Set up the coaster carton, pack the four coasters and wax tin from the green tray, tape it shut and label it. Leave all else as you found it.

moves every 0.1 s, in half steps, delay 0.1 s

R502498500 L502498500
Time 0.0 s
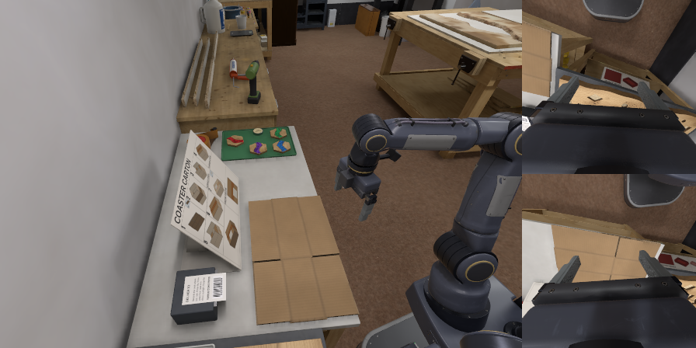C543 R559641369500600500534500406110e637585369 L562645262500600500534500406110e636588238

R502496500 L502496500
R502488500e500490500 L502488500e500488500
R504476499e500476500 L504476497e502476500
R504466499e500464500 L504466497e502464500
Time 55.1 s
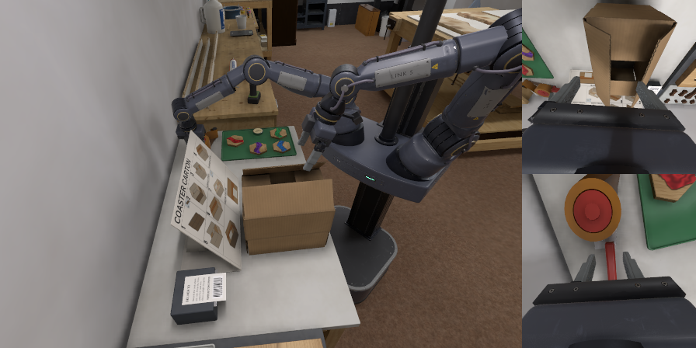C543 R424675485502596527600500493051e494589484 L528620397466594500502500400105e621540380

R502552502
R503544504500500502490
R503530506
R503518506
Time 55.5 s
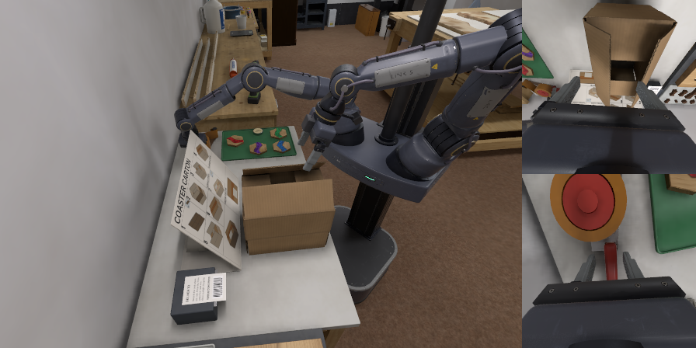C543 R423686485501596528600500495051e492595483 L528620397466594500502500400105e621540380

R503508504
hold
hold
R504496499500498500460
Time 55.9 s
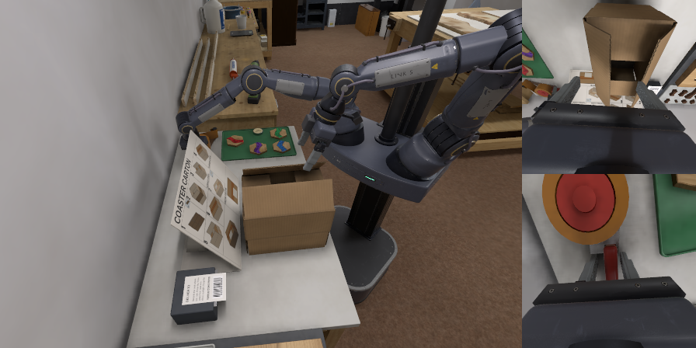C543 R423689485501596528600500495041e492597483 L528620397466594500502500400105e621540380

hold
R502498500500500500500
hold
hold
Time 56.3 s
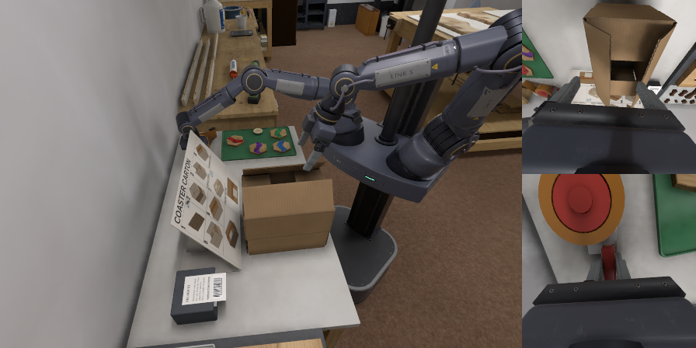C543 R424689485501596528600500495022e492597483 L528620397466594500502500400105e621540380

hold
R502484500
R504466499
R510438500500504502500
R522420496502508502500
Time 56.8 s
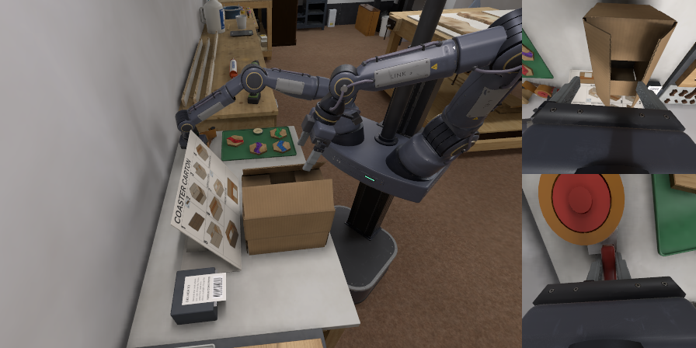C543 R424687485502596527600500495022e492595484 L528620397466594500502500400105e621540380

R556430494502520502500
R592452491500532502500
R612472491500538500500
R620480490500540500500
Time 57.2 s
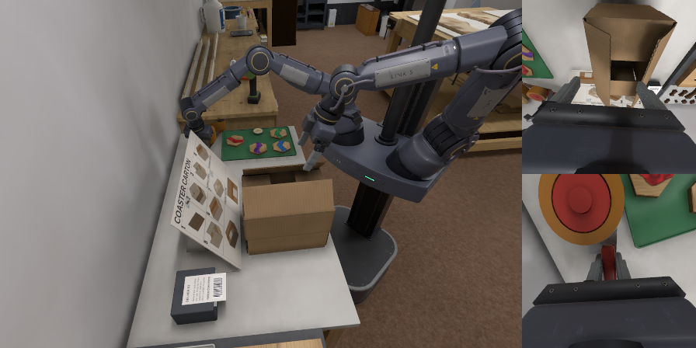C543 R435674484504597526598501480022e498577486 L528620397466594500502500400105e621540380

R620486490500540500500
R622488487500542500500
R618490480500542500500
R616492470500542500500e539456503
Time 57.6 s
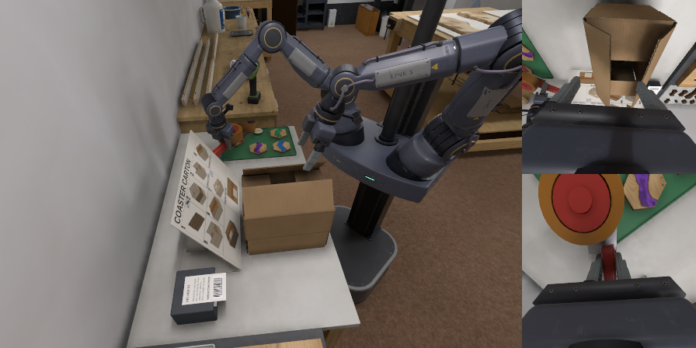C543 R461671481511597521587501451022e509560488 L528620397466594500502500400105e621540380

R610496455502544500500
R601502440502542498500
R590510426501540496500
R577516414501540496500
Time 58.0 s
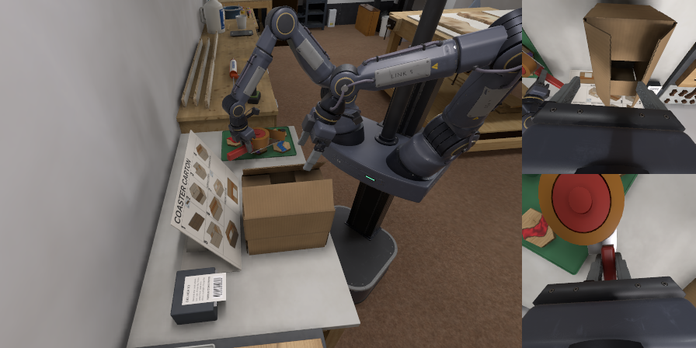C543 R484671472517597515566501425022e517552486 L528620397466594500502500400105e621540380

R567524414504536497500
R557528424504530497500
R533528457502516498500
R513526483
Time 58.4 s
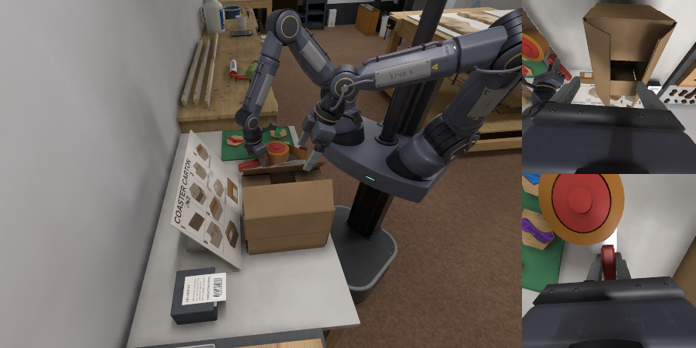C543 R498676454521597511543501410022e517553477 L528620397466594500502500400105e621540380

R504514499
R500502502502500498500
hold
R502496500
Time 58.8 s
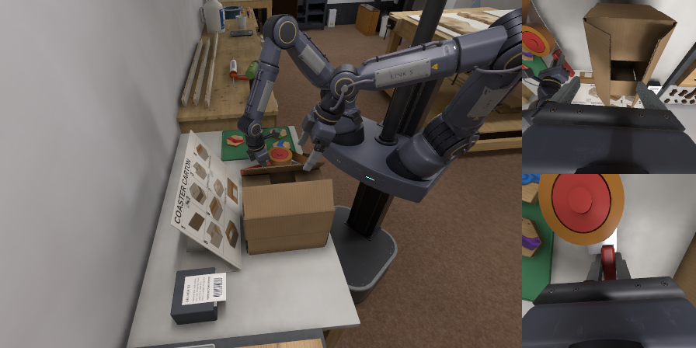C543 R500680452522597510541500409022e515556474 L528620397466594500502500400105e621540380

hold
R502496500502500498500
R502502502
R504514501503500495500
R505526503507498493500
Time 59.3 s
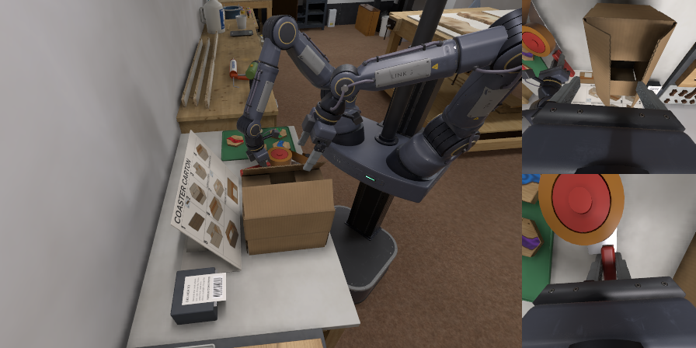C543 R500681452523597510541500409022e515556474 L528620397466594500502500400105e621540380

R505538503507498493500
R502534502
R504522501504500497500
R504512501502500500523
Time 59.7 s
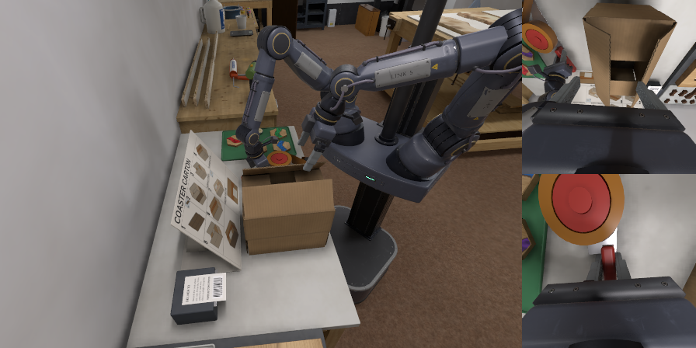C543 R500689452526596513542501409022e510562470 L528620397466594500502500400105e621540380

hold
hold
hold
hold
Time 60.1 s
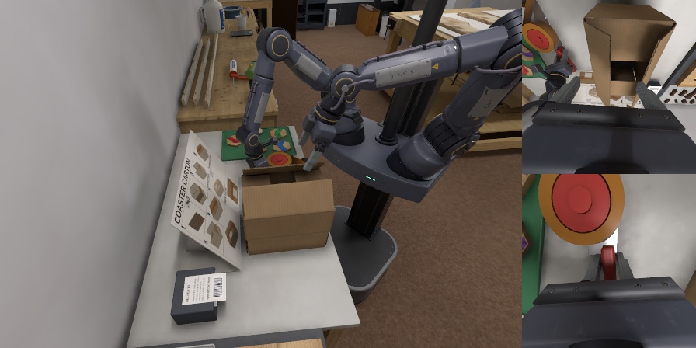C543 R500690452526596514542501409036e509564469 L529620397466594500502500400105e621540380

hold
hold
hold
hold
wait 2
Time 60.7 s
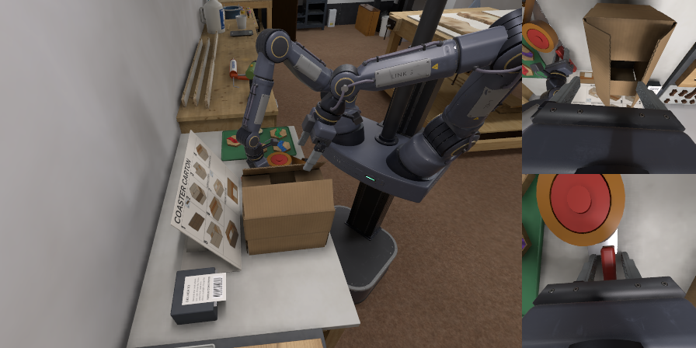C543 R500690452526595514542502409045e509564469 L528620397466594500502500400105e621540380

R500500502
hold
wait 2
R502496500501500496500
R502494500504500489495
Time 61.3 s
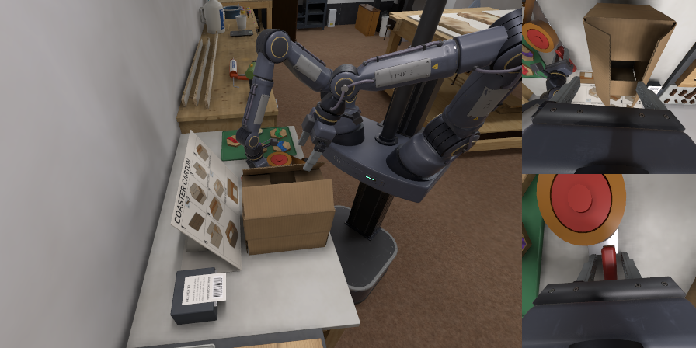C543 R500691453526595514542502409045e509564469 L528620397466594500502500400105e621540380

R498494500508500480500
R496494499511498473500
R497492496513498471505
R498490498511498471500
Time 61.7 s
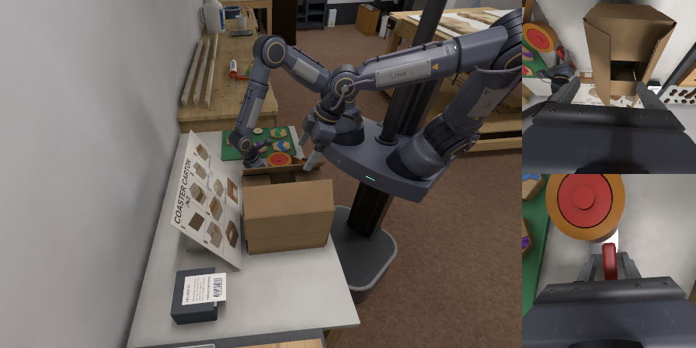C543 R499690452539590520543501410045e506569468 L528620397466594500502500400105e621540380

R498492498508498478500
R500496500506498487500
R502496500505500493500
hold
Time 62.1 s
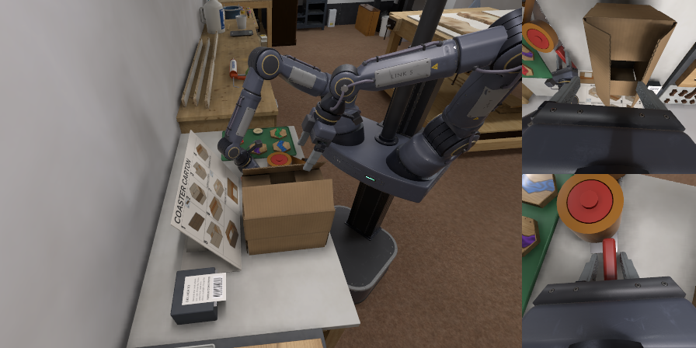C543 R498688452553581526544500410040e502576465 L528620397466594500502500400105e621540380

R502498500500500500500
R502500502500500500460
hold
hold
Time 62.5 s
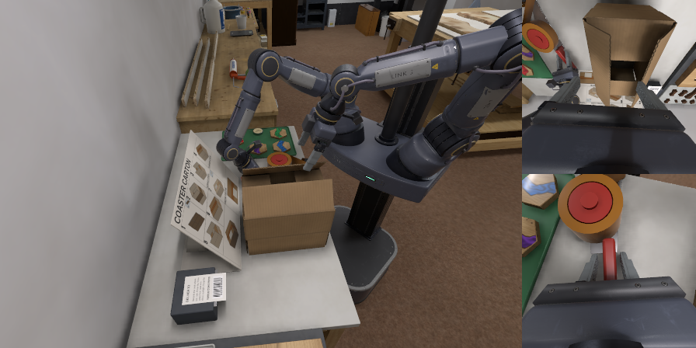C543 R498688452554580527544500410040e502577465 L528620397466594500502500400105e621540380

hold
hold
hold
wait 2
R502486500
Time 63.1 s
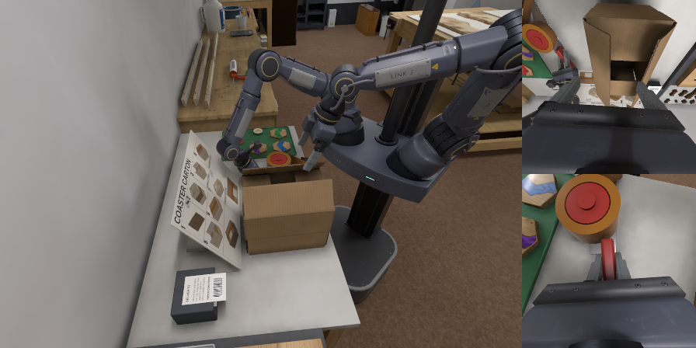C543 R498688452554580527544500410022e502577465 L528620397466594500502500400105e621540380

R502468500
R504442501500500500500
R502420500498498498500
R502404498490494500500
